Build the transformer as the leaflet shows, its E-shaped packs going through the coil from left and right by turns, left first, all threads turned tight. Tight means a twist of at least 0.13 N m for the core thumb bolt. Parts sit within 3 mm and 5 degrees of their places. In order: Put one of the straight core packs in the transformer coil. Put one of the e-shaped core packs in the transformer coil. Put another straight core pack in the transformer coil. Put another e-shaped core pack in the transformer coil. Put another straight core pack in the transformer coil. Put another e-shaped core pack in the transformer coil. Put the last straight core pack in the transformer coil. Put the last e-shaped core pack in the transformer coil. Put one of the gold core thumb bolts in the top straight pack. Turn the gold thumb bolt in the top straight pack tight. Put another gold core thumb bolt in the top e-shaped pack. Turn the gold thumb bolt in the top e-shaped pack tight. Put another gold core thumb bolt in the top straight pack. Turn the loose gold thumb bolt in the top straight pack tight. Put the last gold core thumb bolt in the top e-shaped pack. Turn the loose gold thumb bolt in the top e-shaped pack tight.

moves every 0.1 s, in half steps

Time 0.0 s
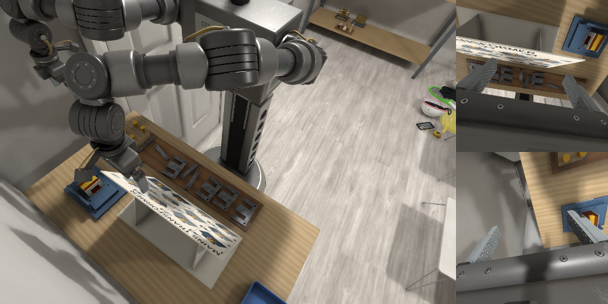C555 R372660414500600500581500441110e430583400 L447648327500600500419500559110e506571345

hold
B497500504
B489500515
B479499530
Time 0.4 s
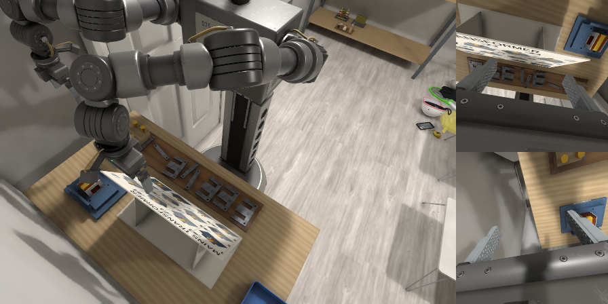C555 R373661412501600500582500442110e432583400 L449648326500600500418500558110e509571347

R508494502 L510496502 B469499545
R512492502 B460498555
B453497565
R504498502 L504496504 B449497572
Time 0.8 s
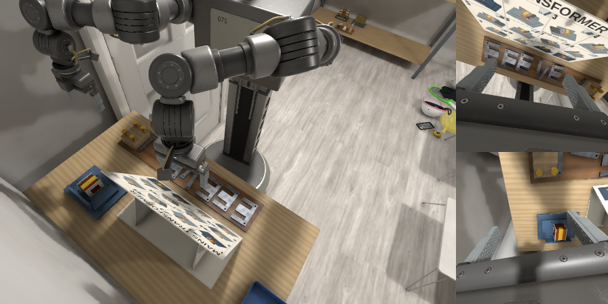C555 R392660403500600500590500456110e452583400 L481648330500600500410500544110e537571360

B448497572
L498500502 B447496572
B451497568
B456497560
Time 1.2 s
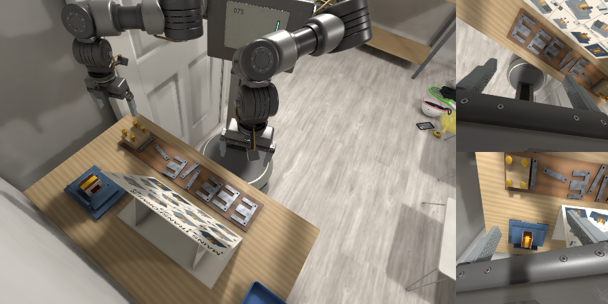C555 R422660395500600500598500478110e478583405 L526647346500600500402500521110e570571384

L496500498 B463498550
B471499539
R494504498 L492502498 B482499524
B493499511
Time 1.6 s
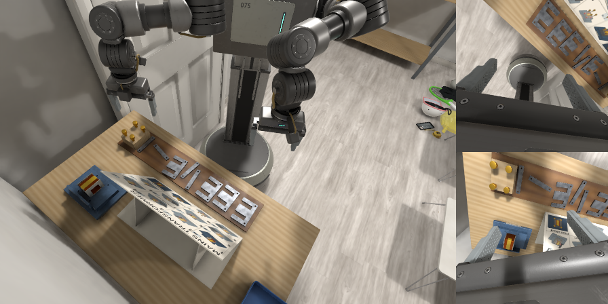C555 R435659395500600500599500489110e492583411 L543647357500600499401500511110e585571401

R494504496 L492504494 B499500508
B501499517
L502502498 B501499531
L510498502 B500499543
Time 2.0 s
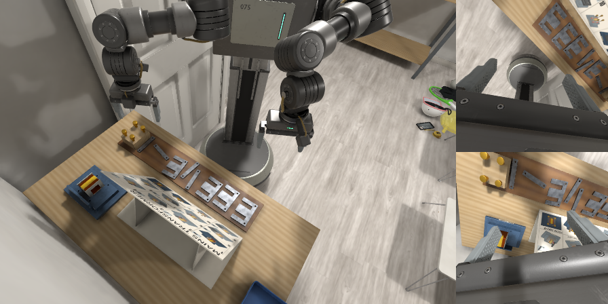C555 R441661387501600500600499495110e496583408 L551648355501600500400501505110e590571404

R510494502 B499500554
B500500562
L502500500 B500500568
R498502498 B500500574
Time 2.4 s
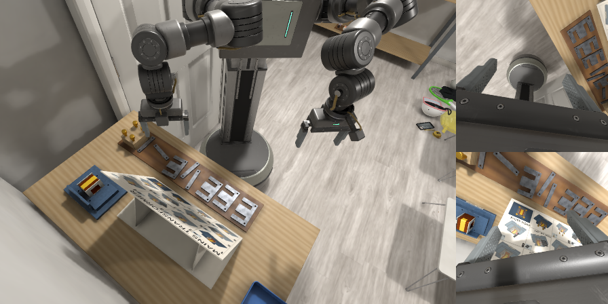C555 R467660371500600500599500514110e515583402 L582648361500600500401500486110e608571414

L500500500 B500500576
B501499576
B500499576
B500499573
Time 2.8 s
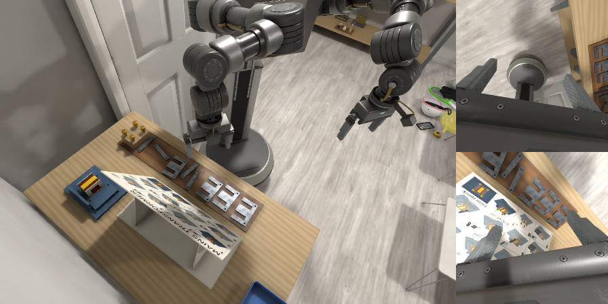C555 R501660357500600500593500536110e540583399 L615648374500600500407500464110e629571432

B500499567
B501499560
B500499550
B500499539
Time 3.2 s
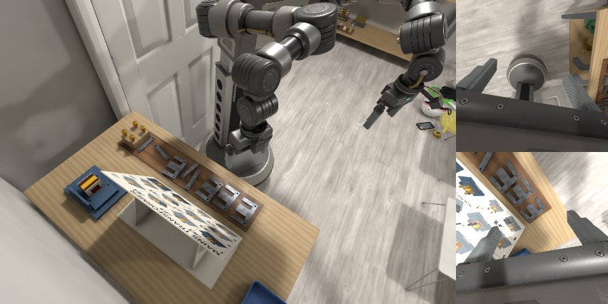C555 R527660353500600500586500552110e561583400 L637648388500600500414500448110e641571449

R496500500 L496500500 B500499528
B501499515
R494502500 L494500496
hold
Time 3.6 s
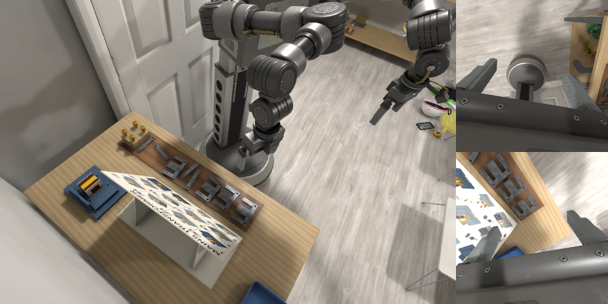C555 R533660352500600500584500555110e567583401 L641648392500600500416500445110e644571454

hold
R500498500
hold
hold
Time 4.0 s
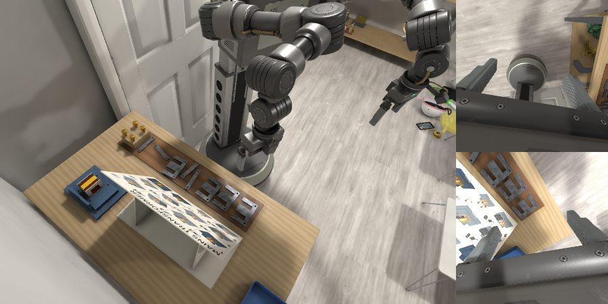C555 R533660352500600500584500555110e566583401 L641648391500600500416500445110e644571454

hold
hold
B500500500
R500508500e500510500 L500508500e500510500
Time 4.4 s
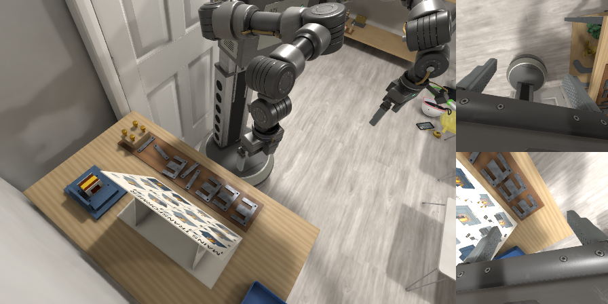C555 R533660352500600500584500555110e566583401 L641648391500600500416500445110e644571454

R500524502e500524500 L500524502e500526500
R500540502e500540500 L500542502e500540500
R500548500e500546500 L500548500e500546500
R500546498e500546500 L500546498e500546500
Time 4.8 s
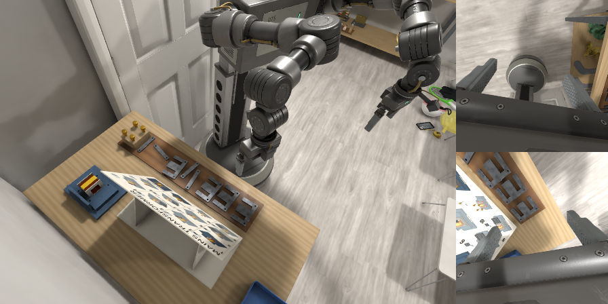C555 R533669352500600500584500555110e567590401 L641656391500600500416500445110e644578454

R500538500e500540500 L500536500e498540500
R500520500 L500520502
hold
hold
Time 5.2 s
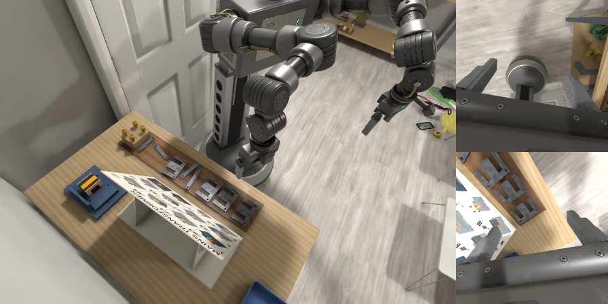C555 R533672352500600500584500555110e566595401 L641660391500600500416500445110e644583454

hold
hold
R486510510500536500494e492474506
R471520519500574500486e478444507
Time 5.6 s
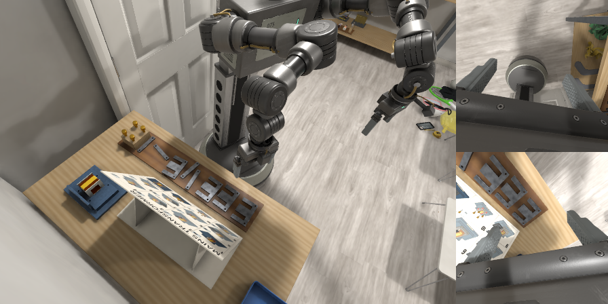C555 R531674353500600500592500540109e566593401 L641660391500600500416500445110e644584454

R463524529500596500500e472438505
R461524531500602500487e480464499
R459526531500606500500e486488494
R461528529500606500493e490500490
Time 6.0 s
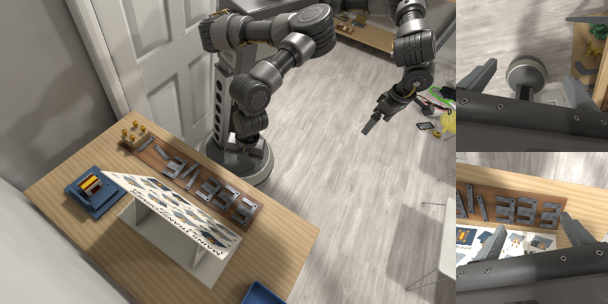C555 R524678358500600500598500478089e561585401 L641660392500600500416500445110e644584454

R461528527500606502500e488504486
R459528529500606502493e489506484
R459528531500608500500e487508482
R459528531500608500492e483506479
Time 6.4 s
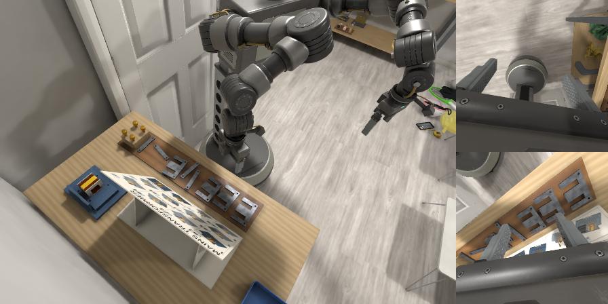C555 R515685365500600500546500411068e559586398 L641660391500600500416500445110e644584454

R459528527500604500500
R459528527500606500493
R459526529500606500500
R459526529500608500492 L500500500
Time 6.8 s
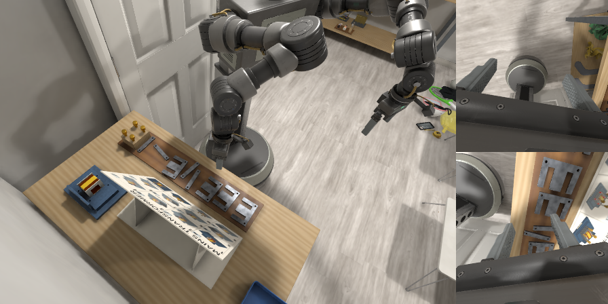C555 R506691371500600500472500404053e554588393 L641660391500600500416500445110e644584454

R459526529500606500500e473514471
R461528529500604500493e473512471
R461528531500606500500
R459528529500606500493
